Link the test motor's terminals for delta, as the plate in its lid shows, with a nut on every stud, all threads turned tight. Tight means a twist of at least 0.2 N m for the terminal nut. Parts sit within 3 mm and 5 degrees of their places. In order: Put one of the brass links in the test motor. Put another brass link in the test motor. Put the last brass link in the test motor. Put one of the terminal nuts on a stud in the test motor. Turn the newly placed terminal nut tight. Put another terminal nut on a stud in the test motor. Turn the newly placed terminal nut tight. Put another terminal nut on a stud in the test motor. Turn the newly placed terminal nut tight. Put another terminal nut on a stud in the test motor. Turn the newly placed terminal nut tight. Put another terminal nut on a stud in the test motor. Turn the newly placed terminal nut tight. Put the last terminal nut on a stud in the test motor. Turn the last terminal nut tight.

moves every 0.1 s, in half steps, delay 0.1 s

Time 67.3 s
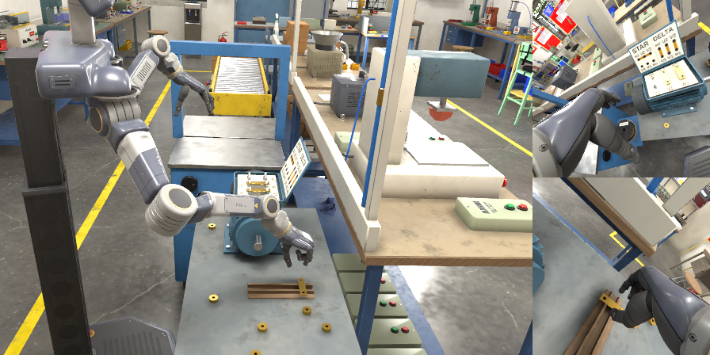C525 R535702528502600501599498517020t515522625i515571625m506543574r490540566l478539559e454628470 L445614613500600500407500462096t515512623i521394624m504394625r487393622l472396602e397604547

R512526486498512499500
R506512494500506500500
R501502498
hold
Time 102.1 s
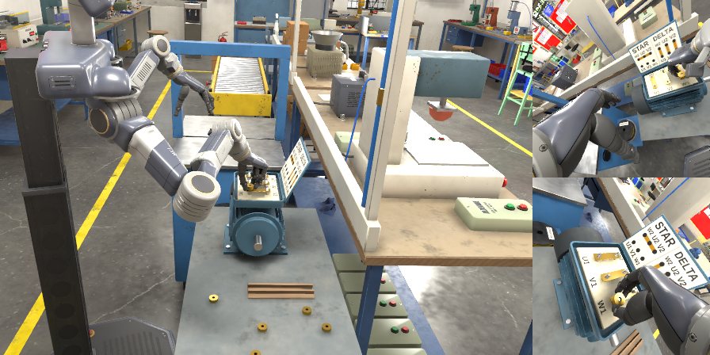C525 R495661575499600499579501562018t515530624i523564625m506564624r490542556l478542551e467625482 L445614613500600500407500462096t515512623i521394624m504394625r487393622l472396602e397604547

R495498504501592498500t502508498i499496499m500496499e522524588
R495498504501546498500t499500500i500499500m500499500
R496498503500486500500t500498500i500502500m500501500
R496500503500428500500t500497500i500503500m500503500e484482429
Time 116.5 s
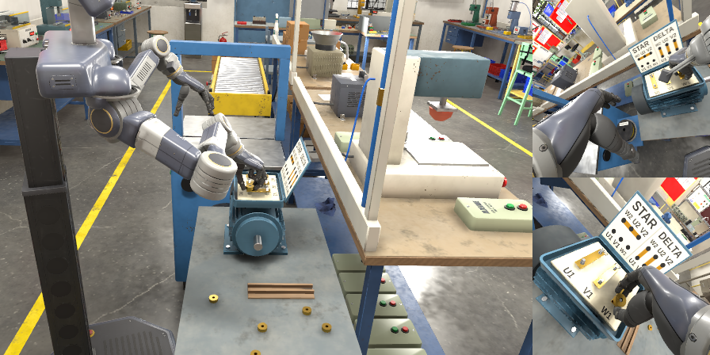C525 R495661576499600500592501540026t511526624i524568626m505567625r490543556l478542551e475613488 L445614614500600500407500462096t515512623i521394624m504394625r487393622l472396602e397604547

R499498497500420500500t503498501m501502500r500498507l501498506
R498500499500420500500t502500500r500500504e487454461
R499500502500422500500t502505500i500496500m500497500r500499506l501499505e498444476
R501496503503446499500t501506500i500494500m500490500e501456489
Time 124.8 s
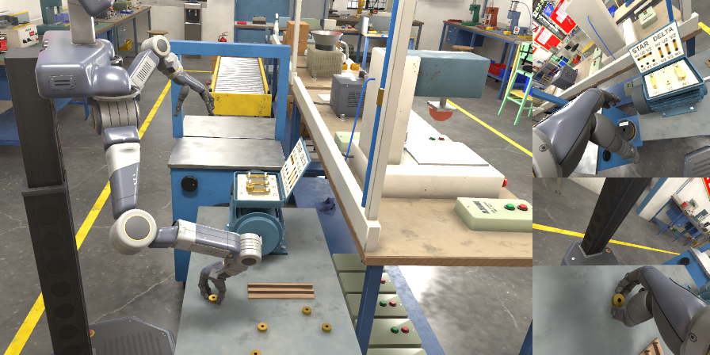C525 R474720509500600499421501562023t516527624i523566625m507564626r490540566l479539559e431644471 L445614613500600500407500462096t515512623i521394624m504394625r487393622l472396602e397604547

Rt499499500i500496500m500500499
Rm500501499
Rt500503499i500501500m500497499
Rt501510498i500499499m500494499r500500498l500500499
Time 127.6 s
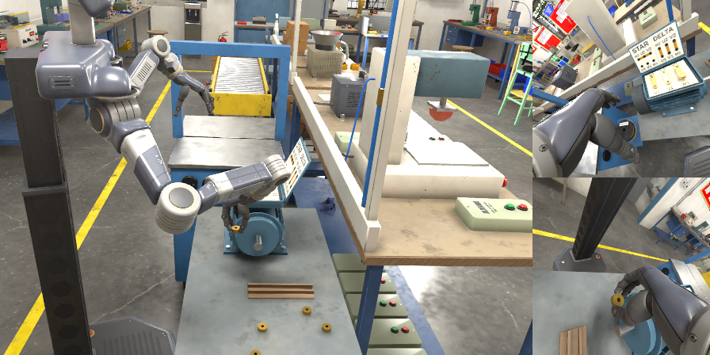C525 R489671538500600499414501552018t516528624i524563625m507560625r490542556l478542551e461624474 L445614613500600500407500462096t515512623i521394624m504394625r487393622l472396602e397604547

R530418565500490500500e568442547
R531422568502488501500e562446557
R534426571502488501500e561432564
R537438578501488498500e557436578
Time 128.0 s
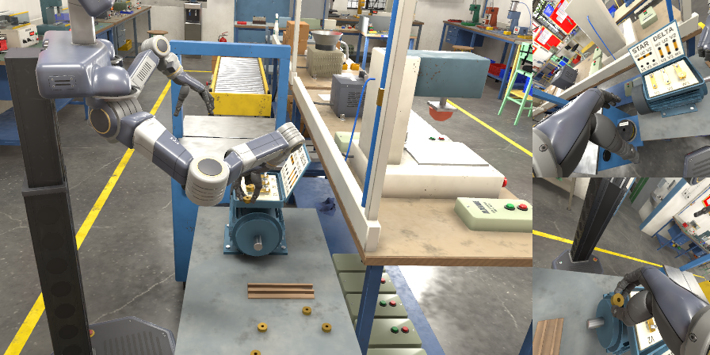C525 R496656550500600499411500545018t516528624i524563625m507560625r490542556l478542551e472614483 L445614613500600500407500462096t515512623i521394624m504394625r487393622l472396602e397604547

R541454587501486498500e549450596
R539476586500486500500e538464604
R538500576500488500500
R529516559501490498500
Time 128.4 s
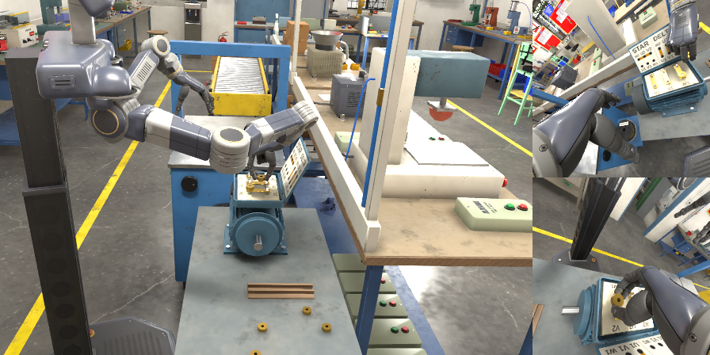C525 R505648568500600499407500536018t516528624i524563625m507560625r490542556l478542551e483602502 L445614613500600500407500462096t515512623i521394624m504394625r487393622l472396602e397604547

R519524540499492497500
R511528522499494497500
R502526508
R499518502
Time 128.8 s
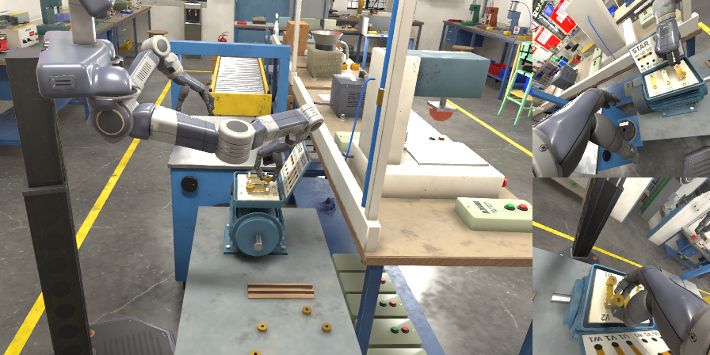C525 R510654576500600499405500531018t516528624i524563625m507560625r490542556l478542551e485602517 L445614613500600500407500462096t515512623i521394624m504394625r487393622l472396602e397604547

R497508501
Ri498494498m499492496r500501499
hold
hold
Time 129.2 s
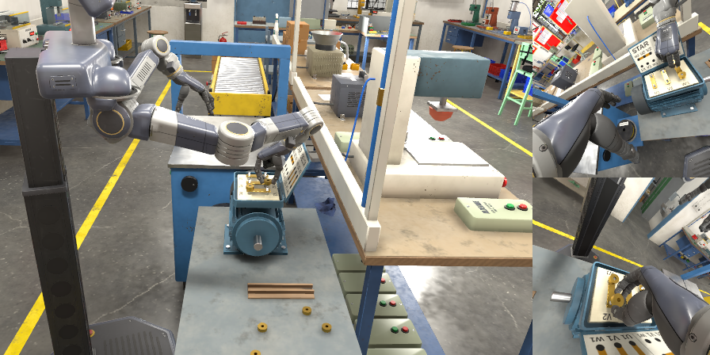C525 R510656576500600499405501531018t516528624i524563625m506560625r490543556l478542551e485603517 L445614613500600500407500462096t515512623i521394624m504394625r487393622l472396602e397604547

R496504503
R494508503
R494510503
R496510503
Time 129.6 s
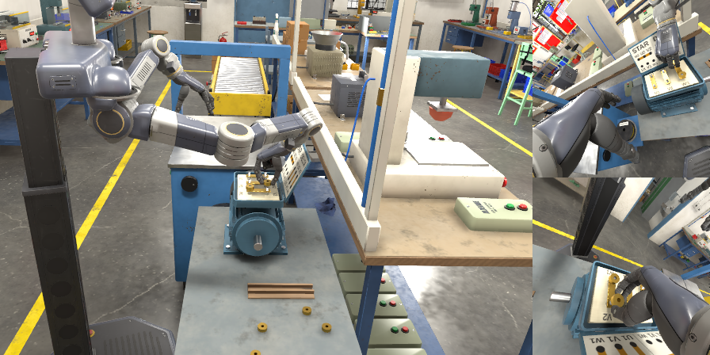C525 R509657577501600500405501531018t516528624i523563625m506560625r490543556l478542551e485604517 L445614613500600500407500462096t515512623i521394624m504394625r487393622l472396602e397604547

R497510501
R497508501
R497506501
hold
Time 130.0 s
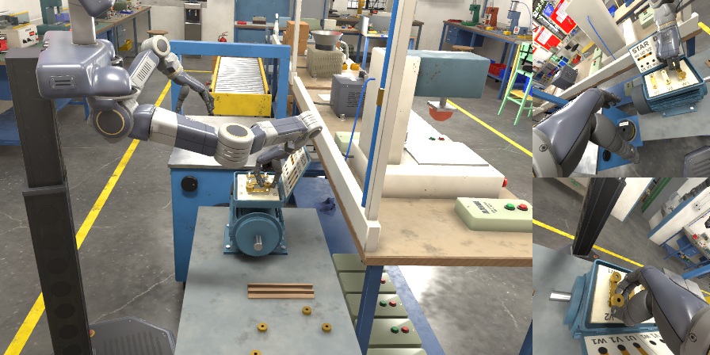C525 R509659577500600500405501531018t516528624i523563625m506560625r490543556l478542551e484605518 L445614613500600500407500462096t515512623i521394624m504394625r487393622l472396602e397604547

hold
hold
R497500501
R497504501500508500500
R497504501500550500500e494514449
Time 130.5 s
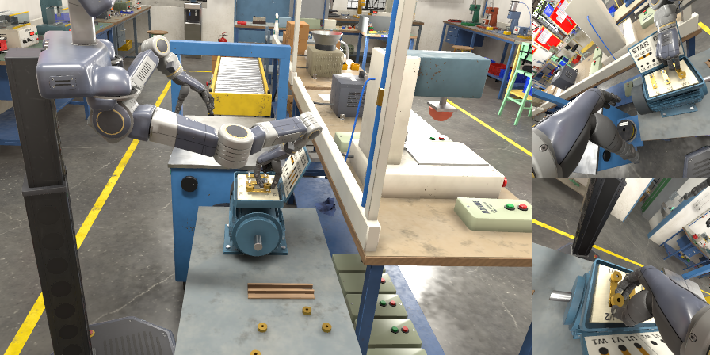C525 R509660577501600499405501531018t516528624i523563625m506560625r490543556l478542551e484605518 L445614613500600500407500462096t515512623i521394624m504394625r487393622l472396602e397604547

R498500499501594498500
R498500499500614500500e470536385
R498500499500616500500
R497500498500610500500e460520404
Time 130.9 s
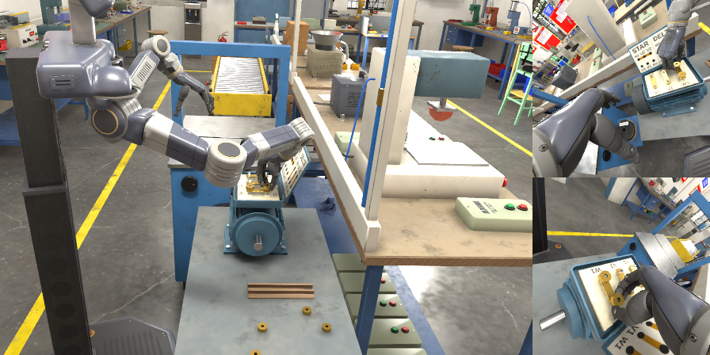C525 R510660577500600498456501590017t515529624i523563625m506559624r490543556l478542551e478612495 L445614613500600500407500462096t515512623i521394624m504394625r487393622l472396602e397604547

R497500498500604500500
R496500500500596500500e472494439
R496500500501588498500e479496459
R496500500501582498500
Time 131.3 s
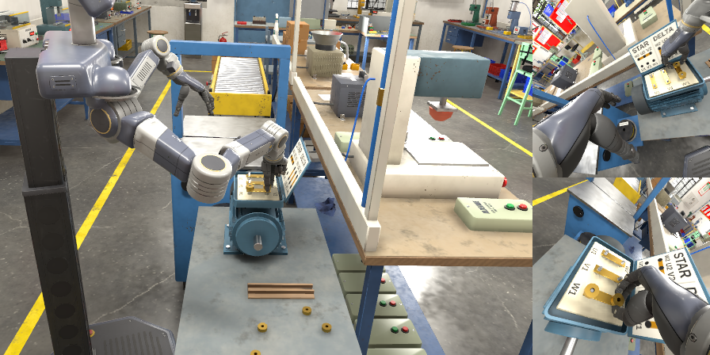C525 R510660576499600499519501598017t514529624i523563625m506560624r490543556l478542551e473612483 L445614613500600500407500462096t515512623i521394624m504394625r487393622l472396602e397604547

R496500500500582500500
R495500502500582500500
R495500502498582499500
R493500501498590499500
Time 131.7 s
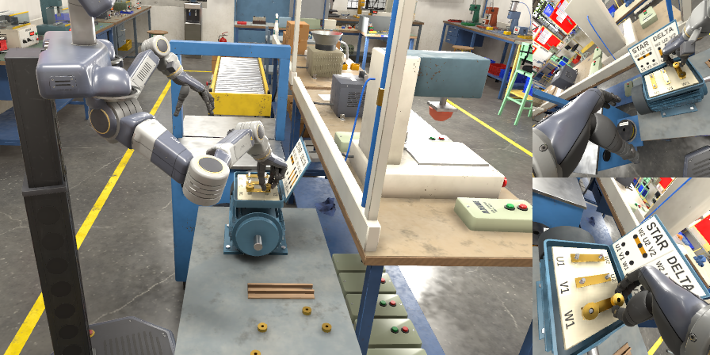C525 R510660576499600500572501569017t514529624i523563625m506560625r490543556l478542551e472613481 L445614613500600500407500462096t515512623i521394624m504394625r487393622l472396602e397604547

R495500502498602499500
R495500502498610499500e530522594
R495500502498614499500t502512498i499495499m500494498
R494498503498588499500t501505499i500497500m500497499
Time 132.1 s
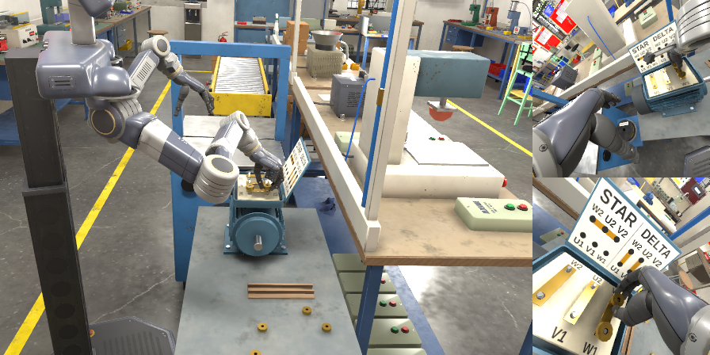C525 R510660576499600501600501499017t514529624i523563625m506560625r490543556l478542551e476618494 L445614613500600500407500462096t515512623i521394624m504394625r487393622l472396602e397604547

R494498506t500500499i500501500m500501500
R494500506497478501500t500498500i500501500m500501500e502490485
R495500504497422501500t501497500i500503500m500502500e491480431
R495500502498392499500t501496500i500503499m500502499
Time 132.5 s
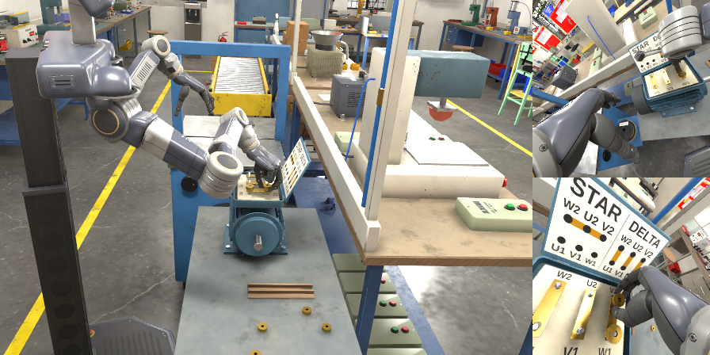C525 R509661576499600501599501488022t514527624i523565625m506563625r490543556l478542551e478620503 L445614613500600500407500462096t515512623i521394624m504394625r487393622l472396602e397604547

R495498502500386500500i500503499m500502499e472474402
R496498503500394500500t500499500i500502500e482454421
R498498503501406498500i500500501
R499498502502416501500i500499500
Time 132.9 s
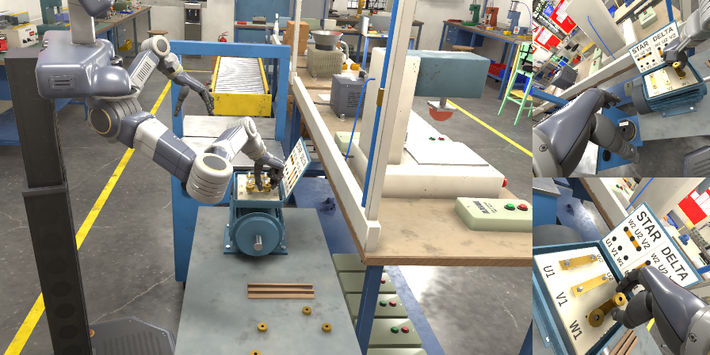C525 R509661576499600499577502564028t514524624i523568625m506566625r490543556l478542551e473613484 L445614613500600500407500462096t515512623i521394624m504394625r487393622l472396602e397604547

R499496502502420501500i500499500
R500496500503420499500
R498498499501420498500r500500501
R497500501500416500500i500501500m500503500r500499502l500498504
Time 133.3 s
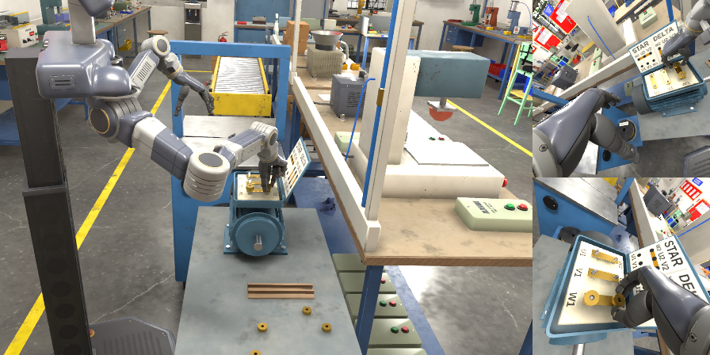C525 R509660576499600499527501596027t514525624i523568625m506565625r490543556l478542551e472610480 L445614613500600500407500462096t515512623i521394624m504394625r487393622l472396602e397604547

R496500503500410500500r500498506l500499503e525506550
R496498503500404500500t501500500i500501500m501503500
R496498503500394500500i500501500l500500502
R496500503500384500500t501504500i500496500m500496500r500499505l501499505e540474609
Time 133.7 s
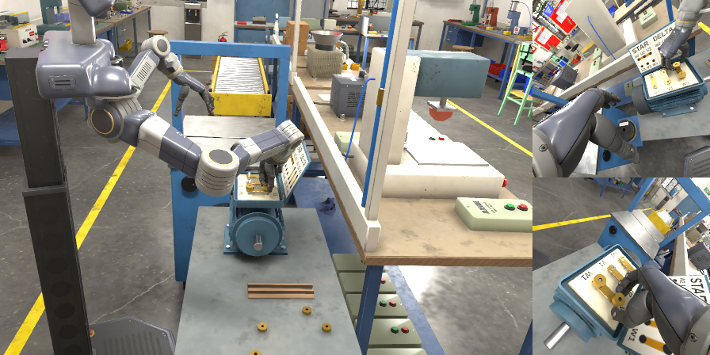C525 R510661576500600499460501592029t515524624i523568625m506569625r490541561l478540554e477611490 L445614613500600500407500462096t515512623i521394624m504394625r487393622l472396602e397604547

R498498503501380498500m500496500
R499496502501392498500i500496500
R497498501498436499500t500501500i501500500m500500501
R496498500498478499500t500504499i500499500m500499500
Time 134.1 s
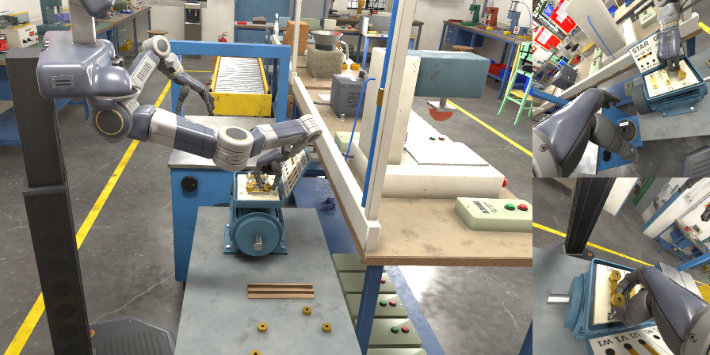C525 R509660577500600501406500534023t516527624i524565625m506565625r490540566l479539559e484606514 L445614613500600500407500462096t515512623i521394624m504394625r487393622l472396602e397604547

Rt500509498i499497499m500497499r500500497l500500498
Rl501500497
R497500501498512499500t501512497i499495499m500496499r500500497
R497500501498554499500t503519494i499492497m500493497r500500497l501501498e494510444
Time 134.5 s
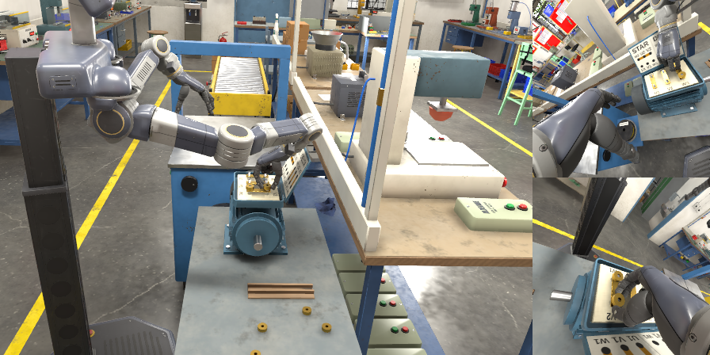C525 R510660576500600500405500531020t514529624i523564625m506564624r490540563l479539557e484605517 L445614613500600500407500462096t515512623i521394624m504394625r487393622l472396602e397604547

R496500500498598499500t503514496i500494498m500495498l500500498
R495498497500616500500t503515496i499493498r500500497l500500498e470530380
R495498497502616501500t503517495i499493498m499495498r500500497l500500498
R496498500503608499500t504519493i499491497m499493497l500501498e461512405
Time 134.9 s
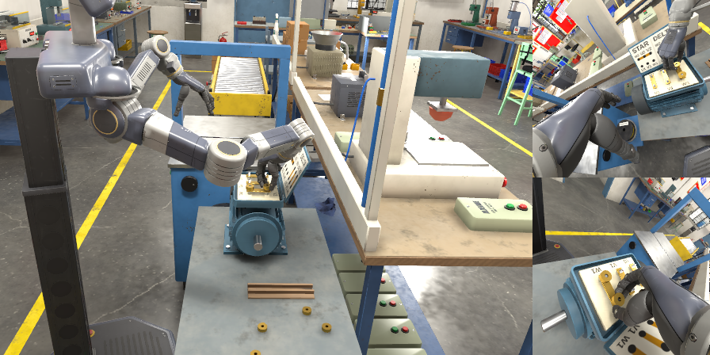C525 R510661576500600499448501586018t514530624i524564625m506563624r490540560l479540554e481609499 L445614613500600500407500462096t515512623i521394624m504394625r487393622l472396602e397604547

R495498502501600498500t505520494i499490497m499492497r500501497l500501498
R494498503500592500500t505521493i498488496m500490496l500501498
R494498503500582500500
R494498503500578500500e489494478
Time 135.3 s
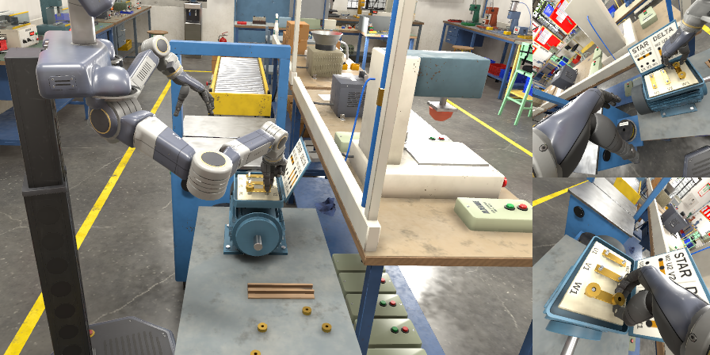C525 R510661576499600499518501598017t514531623i524564625m506563624r490541557l478541552e473610482 L445614613500600500407500462096t515512623i521394624m504394625r487393622l472396602e397604547

R494498503500578500500t505519494i499489497m500492497r500502499l500501499
R494498503500578500500
R494498503499578497500t504518494i499490497
R494498503499586497500t504517495i498490497m500492497
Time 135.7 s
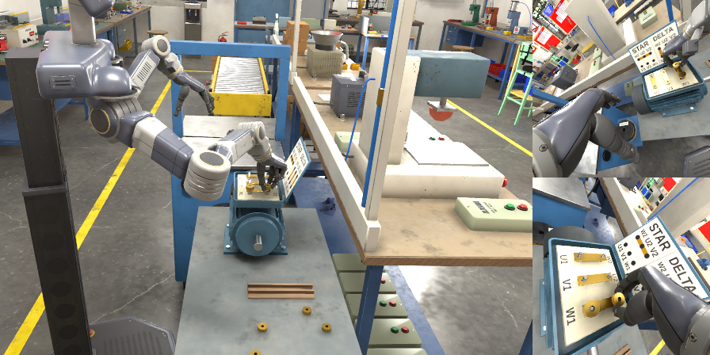C525 R509661576498600500570501572018t514531624i524564625m506563624r490542556l478542551e472609480 L445614613500600500407500462096t515512623i521394624m504394625r487393622l472396602e397604547

R495498504498598499500t504515495i498491497m500493497e526524565
R495498504498606499500t504514496m500493498
R497498505498614499500i499491498e530524611
R497498505498600499500t503508498i499495499m500496499
